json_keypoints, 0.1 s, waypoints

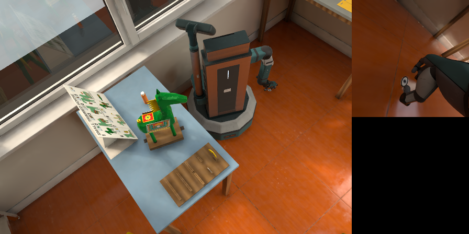R 113 -479 18, 0 0 -100, 8 -100 0, 28, tips 16 17 106, 16 76 108, 6 43 74. Base. Camera -1095 300 2108, 48 4 -88, -18 -97 -14
{"arm": {"points": [113.5, -479.4, 137.6, 111.2, -455.5, 17.6, 115.1, -503.0, 17.5], "thumb": [15.9, 17.3, 106.4], "index": [16.1, 76.3, 107.6], "middle": [6.3, 43.4, 74.3]}, "base": [0.0, 0.0, 0.000]}

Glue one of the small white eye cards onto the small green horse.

{"arm": {"points": [112.8, -479.4, 132.4, 111.1, -455.6, 12.4, 115.2, -502.7, 12.3], "thumb": [16.6, 17.0, 106.2], "index": [16.3, 76.0, 107.2], "middle": [6.0, 43.6, 74.2]}}
